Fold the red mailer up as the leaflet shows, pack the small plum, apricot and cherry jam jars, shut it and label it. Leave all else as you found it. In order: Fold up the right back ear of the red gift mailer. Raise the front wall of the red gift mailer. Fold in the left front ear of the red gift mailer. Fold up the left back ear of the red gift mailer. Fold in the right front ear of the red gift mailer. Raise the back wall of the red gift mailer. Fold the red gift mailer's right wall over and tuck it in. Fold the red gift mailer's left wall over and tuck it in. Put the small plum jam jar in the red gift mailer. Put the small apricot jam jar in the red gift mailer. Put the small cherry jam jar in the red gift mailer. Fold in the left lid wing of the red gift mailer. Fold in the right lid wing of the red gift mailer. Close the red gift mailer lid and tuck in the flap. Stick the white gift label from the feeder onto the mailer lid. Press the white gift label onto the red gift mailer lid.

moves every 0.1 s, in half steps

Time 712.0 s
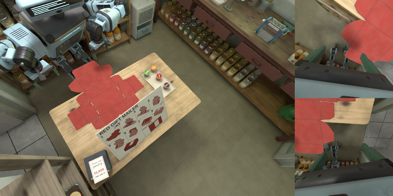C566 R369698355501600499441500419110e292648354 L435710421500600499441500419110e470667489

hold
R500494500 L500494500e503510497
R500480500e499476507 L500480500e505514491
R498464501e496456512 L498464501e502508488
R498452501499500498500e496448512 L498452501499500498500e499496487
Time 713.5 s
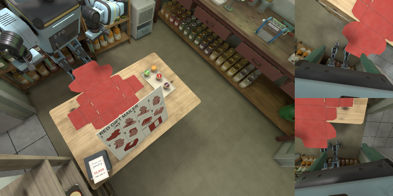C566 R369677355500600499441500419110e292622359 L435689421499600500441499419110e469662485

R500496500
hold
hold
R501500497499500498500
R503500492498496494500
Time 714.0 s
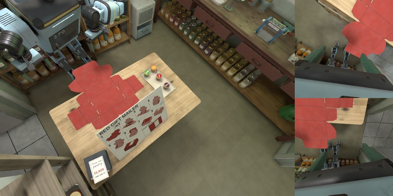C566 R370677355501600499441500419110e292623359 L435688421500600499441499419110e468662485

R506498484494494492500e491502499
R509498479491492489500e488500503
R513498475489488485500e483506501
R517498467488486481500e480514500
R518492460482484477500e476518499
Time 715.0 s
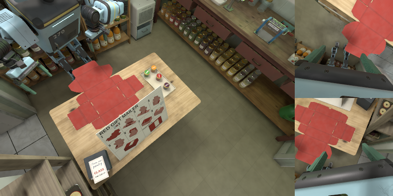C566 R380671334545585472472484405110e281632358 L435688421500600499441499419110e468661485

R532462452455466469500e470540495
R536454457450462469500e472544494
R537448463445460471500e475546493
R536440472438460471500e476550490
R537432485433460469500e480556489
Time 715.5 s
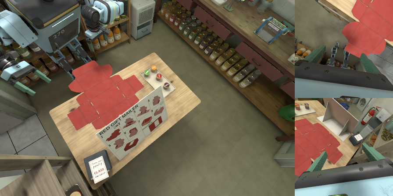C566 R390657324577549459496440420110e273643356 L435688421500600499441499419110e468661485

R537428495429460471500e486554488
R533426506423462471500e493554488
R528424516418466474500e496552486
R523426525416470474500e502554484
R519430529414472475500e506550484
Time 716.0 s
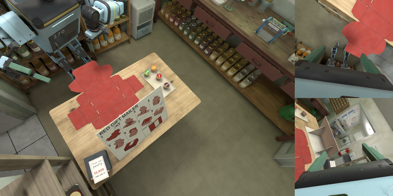C566 R397636327595499470494402484110e271657353 L435688421500600499441499419110e468661485

R513436536411476474500
R508444544411480474500
R506456556410482477500
R505468565408482477500
R505482574408482477500
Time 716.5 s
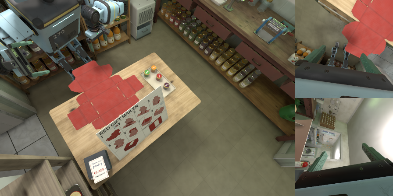C566 R399624342594467504471426561110e275668349 L435688421500600499441499419110e468661485

R505498580406482478500e526532480
R505514585406482478500e529526481
R503528585406482478500e527520482
R502544584408480477500e534516484
R503556579409478479500e536514483
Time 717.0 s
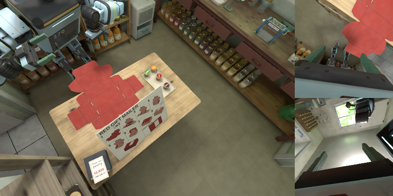C566 R401632365583474549451506587110e283675344 L435688421500600499441499419110e468661485

R503568570412478480500e537510485
R503578559415478483500e533504486
R502580547416478485500e538504487
R501584534418476486500e536500487
R503586523422474489500e534492488
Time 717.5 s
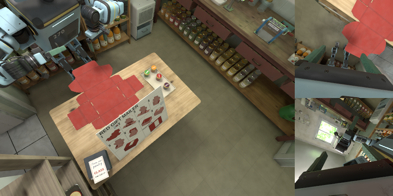C566 R402654379569514571442570542110e292676340 L435688421500600499441499419110e468661485

R502584510425476492500
R501582497429476495500
R502576488431476496500e531488491
R500568480435476499500e529482492
R499562472440478501500e530484494
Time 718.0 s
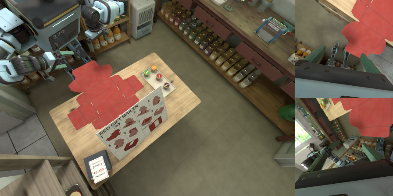C566 R402675376554558561442578477110e301673338 L435688421500600499441499419110e468661485

R499554466445478503500e530488494
R498544464448480504500e526484496
R497538462452484505500e523486497
R495530463457484505500e521488498
R495526463462486507500e519484499
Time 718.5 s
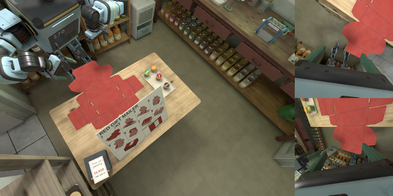C566 R402686366541583537446555436110e308670337 L435688421500600499441499419110e468661485

R496518465468488507500
R496512469472490505500
R496510476476492506500
R498506479483494505500
R500504485486496504500
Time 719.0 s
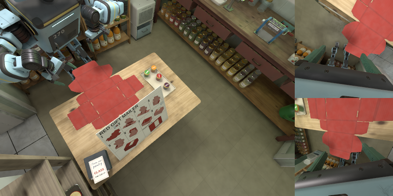C566 R401688358534592520449536422110e311667336 L435688421500600499441499419110e468661485

R498502490
R498500496496500502500
R499500498498500501500
hold
hold
B501498497
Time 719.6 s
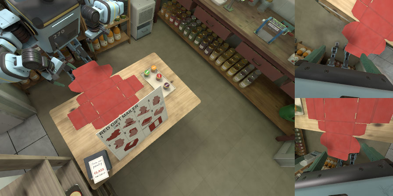C566 R401689358533593518449534421110e312667336 L435688421500600499441499419110e468661485

B503492488
B507484475
B510477464
B511471456
L498500496 B512469453
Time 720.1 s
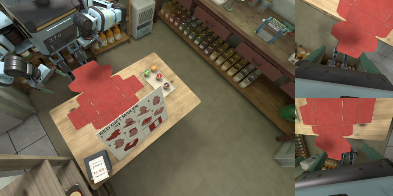C566 R385689342535593514441533426110e295667330 L426688402499600499433499426110e466661463

B512471455
B510475461
B507481470
B505489482
hold
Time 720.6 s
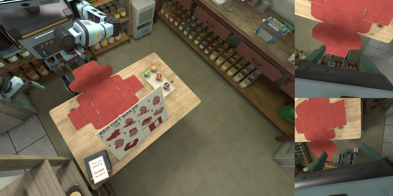C566 R363689325537592510432534435110e272667326 L411688379500600500424500435110e459661434

hold
hold
hold
hold
hold
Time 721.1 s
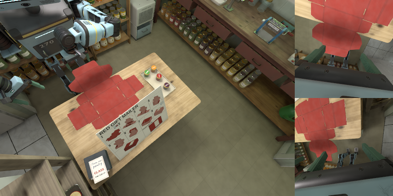C566 R363689326537593510432534435110e272667326 L411688379500600499424499435110e459661434

hold
R529506507499500498490 L525508507500500500489e517488525
R560512514499500498474 L551516513500500500471e531476550
R587518522499500498500 L577522518e535466563
R601520525498500496473 L590526523500502500468e537470573
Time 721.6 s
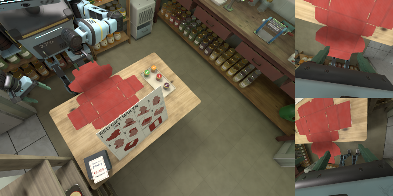C566 R375691328538592509433534434084e282667323 L421691381500600500424500435081e464657443

R604520526500500494500 L594528524e535494570
R604522526500500496483 L592530524500502500477e531516559
R605520524498500496500 L592528524e527522554
R606520525498498494483 L594528524500502500477e523522549
R604522526498498494500 L594530524e519522546
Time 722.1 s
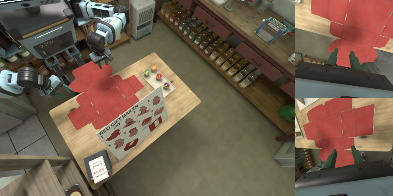C566 R404696335541591509435536434038e308668322 L447699388500600499423499437029e473659459

R604522526500500494483 L592532524502502499479e516522543
R606518525500500494500 L594530522e512518540
R603522524498500494485 L589536521500500500489e510518535
R603526524498500494500 L568558517500500500500
R599528524498500494493 L544574512
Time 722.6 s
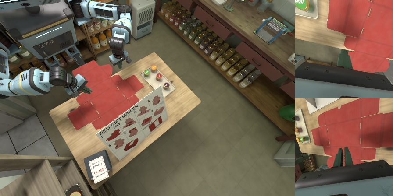C566 R433702341545589508437538433006e333670328 L471710393499600500422499437000e476665469

R577556518 L520578507
R550580510 L506562500
R521584504501500497500 L499534498
R504570500 L497510499
R497540499
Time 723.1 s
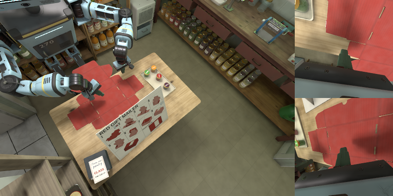C566 R445721344546588509437539433000e343679334 L474723394500600500422500438000e477671471

R499514498
hold
hold
R499522498 L500520500500502500500
R501544497499500498500 L499540498
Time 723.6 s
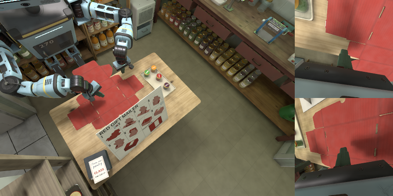C566 R445724344546588508437539433000e342681334 L474725394500600500422500438000e477672471

R502554495 L499548498
R502550495497500499500 L501542497
R499538498 L499526498
R500524500 L499508498
R499510498 L500500500
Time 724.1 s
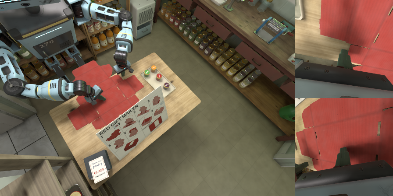C566 R445736343547588507438539432000e342687335 L474733393500600500421500438000e477676470

hold
R500504500
hold
R500504500 L500502500
R500508500 L500516500
R500512500 L500528500
R500516500 L502528499
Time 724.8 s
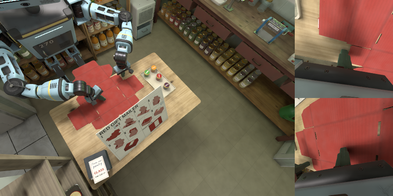C566 R445736343547588507438539432000e342687335 L473737393500600500421500438000e477678470

R500516500 L502520499
R500516500 L500512500
hold
hold
L495506493
L489502489
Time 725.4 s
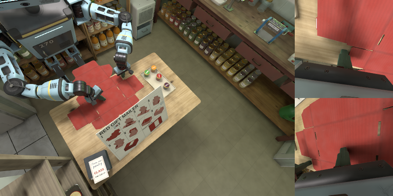C566 R445736343548588507438539432000e342687335 L473738393500600500422500438000e476678470

R500516500 L482502484
L483502485
L489502489
L489502489
L492496490496502506500e501492497
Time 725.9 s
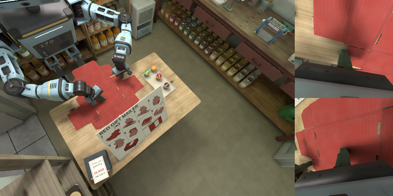C566 R445736343548588507438539432000e342687335 L471738392501600501422501438000e476678468

L491490489493502509500
L494482490485502517500
L492480490480500524500
L492480490477500527500
L491480489476500530500
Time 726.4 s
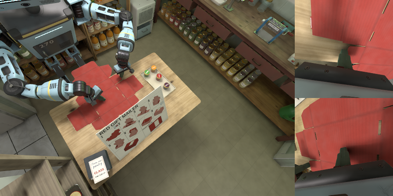C566 R445736342547588507438539432000e342687334 L470734391485598489423481439000e477679474

L488478486477500529500
L484476483483500527500
L481478480490500524500
L476480478498500520500
L471486473502500514500
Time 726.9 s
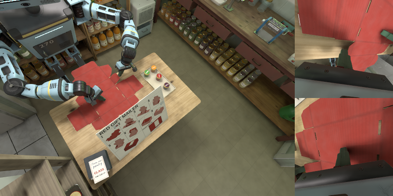C566 R445736342547588506438539432000e342687334 L467727388464591478430458442000e477681477

L469494472506500510500
L470496474510500509500
L475494476511500506500
L473498477513500505500
L473502477512500504500
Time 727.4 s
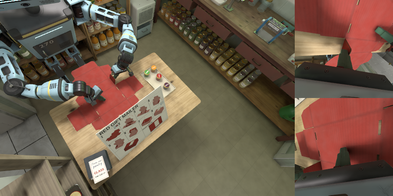C566 R445736342548588507438539432000e342687334 L458726382457589486433458439000e475680466

L473510477511502500500
L476514478509502496500
L479516481508502492500
L482520482507502491500
L483524485508502488500
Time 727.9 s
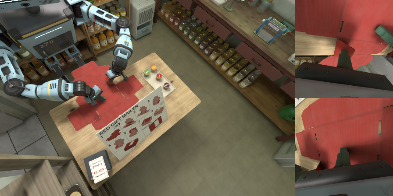C566 R445736342548588507438539432000e342687334 L451729376461592495430467437000e472680456

L486526486509502490500
L489526489509504490500e488496470
L492526490510504487500e487492469
L495522493511504485500
L498520496510504487500
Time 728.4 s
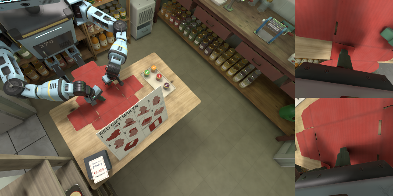C566 R445736342548588507438539432000e342687334 L448736374473596505425482436000e469679448

L501512497506502493500
hold
hold
L504492498490496513500
L507472501480490526500
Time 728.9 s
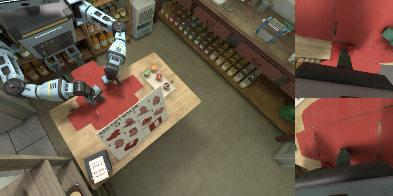C566 R445736342548588507438539432000e342688334 L448735374473596505425482436000e469679448

L515462511481492523500
L523466519486496514500
L528474521494498507500
L532482524
L532490524504500498500
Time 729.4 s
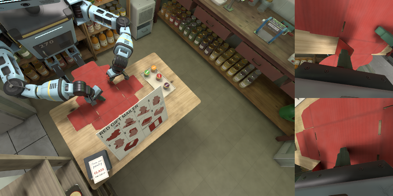C566 R445736342548588507438539432000e342687334 L454727378461592494431467436000e473679459

L531496522507502495500
L528500521509504490500
L524500520509504485510
L508478518503504477509
L491456515499504472518
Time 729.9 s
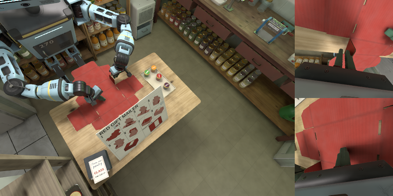C566 R445736342547588507438539432000e342687334 L460724384473596500426479436008e475675462

L481462501520506485500
L476486488545506503507
L477516481548506511500
L485540485537504511496
L493556494520502507500e475522456
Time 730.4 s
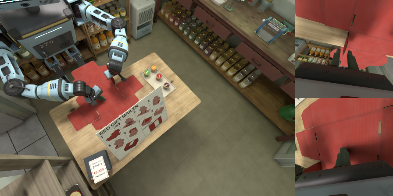C566 R445736342548588507438539432000e342687334 L454723383475592529422499437018e467673444

L497558499505500502491
L499538498
L501514497500500500491
hold
hold
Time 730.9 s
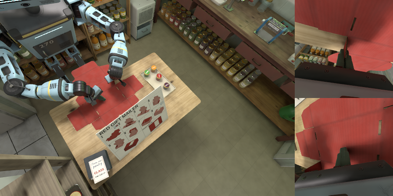C566 R445736342548588507438539432000e342688334 L454731382474591532422500437002e465676442

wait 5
L504502498
hold
hold
R501486502
R501452502
R502414499
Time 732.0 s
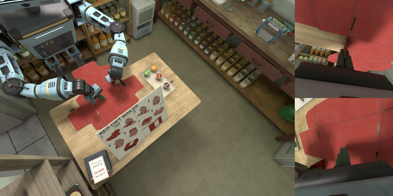C566 R445729343547588507438539432000e342685334 L454731382474591532422500437002e465676442

R493398499 L501500502
R464412491501500502500 L499494503
R431438481500500504500 L494488502500498500500
R407466474500502506500 L473488503500488500500
R396484474500502506500 L449494508500478500500
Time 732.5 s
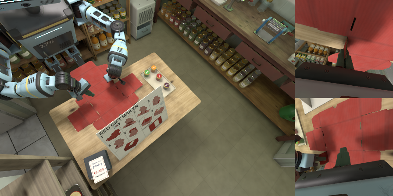C566 R429711339545589507436537433000e331675328 L450729383473591530426500433002e466675443

R392494474501500508500 L436490513500472500500
R389494472501500508500e402490473 L432484513500468500500
R389494472501500508500 L431482511501466502500
R389494472501500508500 L431484511501466502500
R389498472501500508500 L430492508501466502500
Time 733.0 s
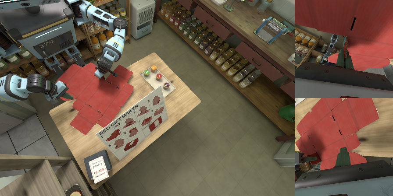C566 R402709333540592507434534433000e305673321 L434726386466591522447500415002e470675450

R391496472500502506500 L429496501498466501500
R391494472500502506500 L428500498500466500500
R389494472501500508500 L429500495500466500500e498496496
R389494472501500508500 L428500493501466502500e497494493
R391494472501500508500 L429500491501466502500
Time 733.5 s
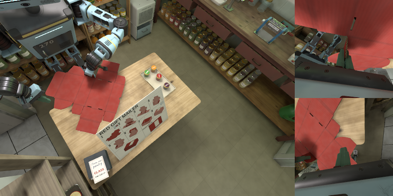C566 R368707325534594506431529434000e278673324 L412725386460591508481500402002e470675450

R392494474501500508500 L431500490500466500500
R394494475501500508500 L433500489498466501500
R408494476500502506500 L439500489498464501500
R427496481500502504500 L447500487500464500500
R459498491500500504500 L458498483500464500500
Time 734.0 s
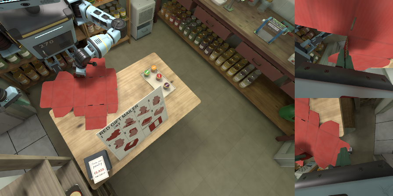C566 R344706319529595506429526435000e256672333 L395725383460591494515500401002e468674446

R488500496 L466498482500466500500e490484482
L473500481500466500500
L477500481500464500500
L479500476500464500500
L480500474500464500500
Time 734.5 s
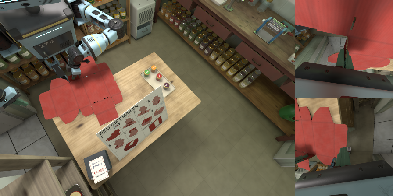C566 R344706319528596506429525435000e256672333 L389725378463591482544500410002e465670441

L483500470500466500500
R500500500 L486500467500466500500
L488500466500464500500
L491500467500464500500e482482477
L495500467500464500500e479484476
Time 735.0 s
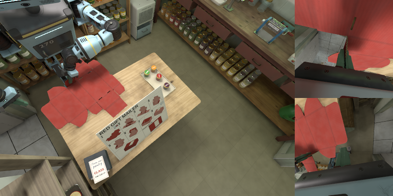C566 R344706319528596506429525435000e256672333 L384725368472591470574500433002e460667434

L497498467500464500500
L501500467500466500500
L504500468499466498500
L507500469499464498500
L511500469500464500500
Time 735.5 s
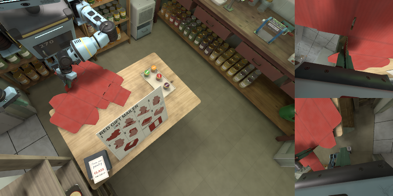C566 R344706319528596506429525435000e256672333 L385725359484591462592500462002e454665428

L514500472500464500500
L519500473500466500500
L525500472500466500500
L529500475500464500500
L533500480499464498500e490492491
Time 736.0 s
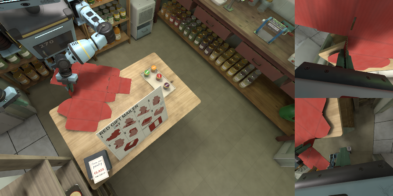C566 R344706319528596506429525435000e256672333 L391725352498591460600501495002e451665425

L537498485499466498500e494488496
L539498490500466500500e501490502
L543498493500464500500
L545502494500464500500
L549500493500464500500
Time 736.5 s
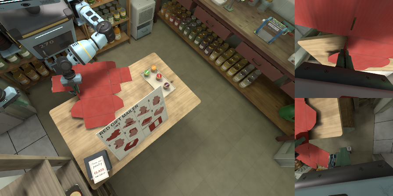C566 R344706319528596506429525435000e256672333 L403725349511591461596501529002e450663425

L556500490500464500500
L561500485499466498500
L566500481499468498500
L568500481500468500500
L564500482500472500500
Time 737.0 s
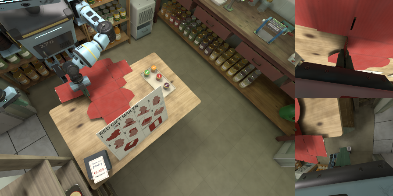C566 R344706319528596506429525435000e256672333 L420725344523591467582500558002e451664425

L556500483500476500500
L532500489500486500500
L509498496
L500498500
hold
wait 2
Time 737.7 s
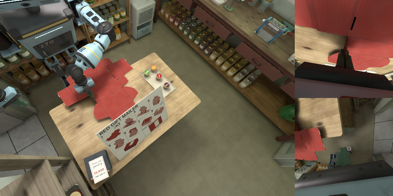C566 R344706319528596506429525435000e256672333 L426725342526591469577500564002e451665425

hold
L498498501
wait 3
L514500486
L528500473
L535502464
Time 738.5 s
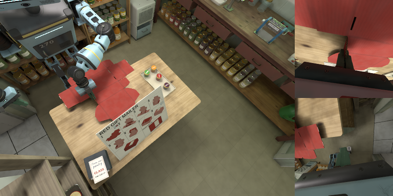C566 R344706319528596506429525435000e256672333 L430725338526591469577500564002e450665424

L535504464
L531510465
L526514470
L518520480
L511522489
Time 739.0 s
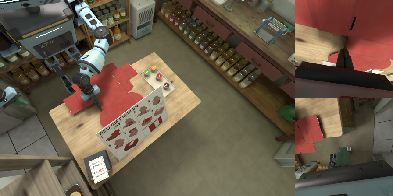C566 R344706319528596506429525435000e256672333 L437729330526591469577500564002e446669421

L506514493
L501504497500502500500
hold
hold
L500498500500502500512
